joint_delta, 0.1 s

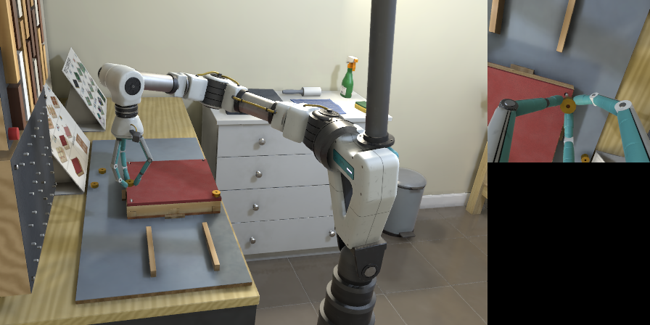R joints 105 51 -81 81 -88 104 -135, 610 -285 135, 0 0 -100, 97 -25 0, 19, tips 0 -16 199, 13 8 200, -14 8 199. Torso joints 241. Base. Camera 625 943 784, -25 -87 -43, -97 24 7

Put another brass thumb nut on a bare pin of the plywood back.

R497509501506500499464485t500510497i489491495m510493496 B500500500
